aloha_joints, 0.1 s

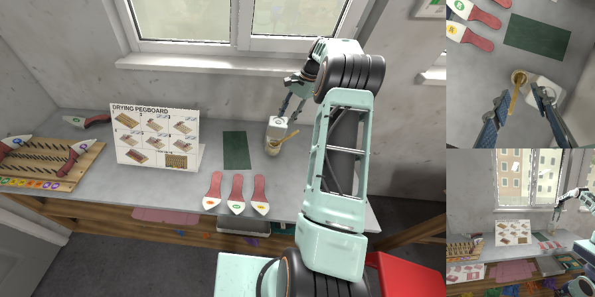R joints 9 54 -4 53 12 78 37, 663 -72 242, -4 17 -98, 79 62 7, 46. Torso joints 404. Base. Head 6 49. Camera -2 143 757, 66 7 -75, 10 -99 0
[0.155, 0.935, -0.063, 0.928, 0.215, 1.357, 0.652, 0.33, 0.404, 0.000, 0.000, 0.000, 0.101, 0.852]

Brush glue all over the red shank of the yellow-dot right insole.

[0.184, 0.993, -0.121, 0.872, 0.256, 1.349, 0.865, 0.33, 0.404, 0.000, 0.000, 0.000, 0.098, 0.850]
